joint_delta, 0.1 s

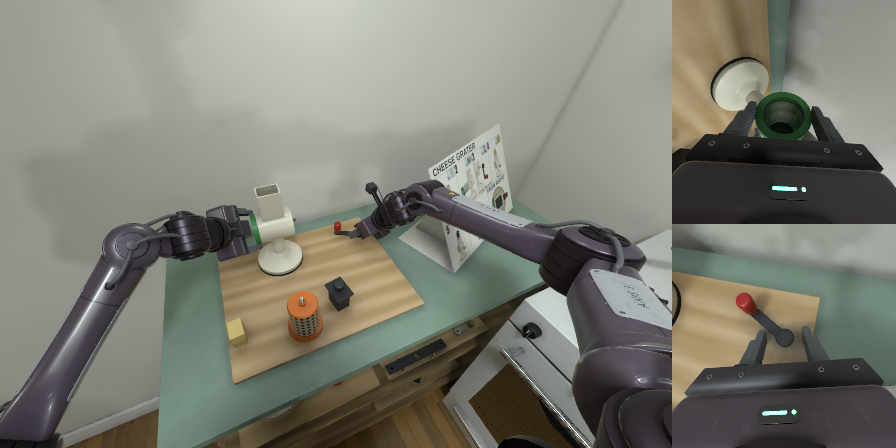R joints 67 50 -76 73 -42 -8 -100, 695 -281 31, 58 24 -78, 38 -92 -1, 50. L joints 44 22 -34 89 -52 -41 0, 668 23 143, 64 -45 -62, 71 6 70, 78. Torso joints 779. Base. Camera 138 -27 597, 71 -23 -66, -30 -95 0

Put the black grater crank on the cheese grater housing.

R501500500498498501500460 L500500500500499501501490 B500500500
